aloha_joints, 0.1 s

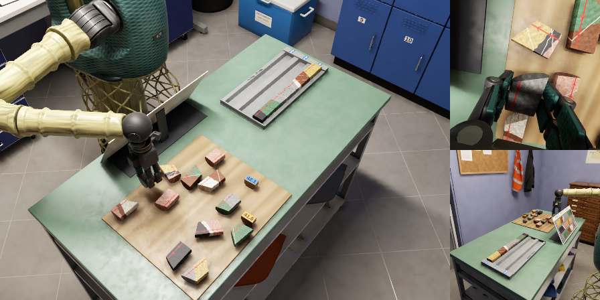R joints 145 85 35 117 -86 -88 -47, 568 -528 92, 1 0 -100, 97 -23 1, 47. Torso joints 610. Base. Camera 1223 -1081 1210, -35 54 -77, 84 54 0
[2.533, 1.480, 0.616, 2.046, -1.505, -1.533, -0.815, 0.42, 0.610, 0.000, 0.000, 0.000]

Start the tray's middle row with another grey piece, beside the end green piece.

[2.512, 1.398, 0.637, 2.050, -1.448, -1.507, -0.770, 0.35, 0.608, 0.000, 0.000, 0.000]
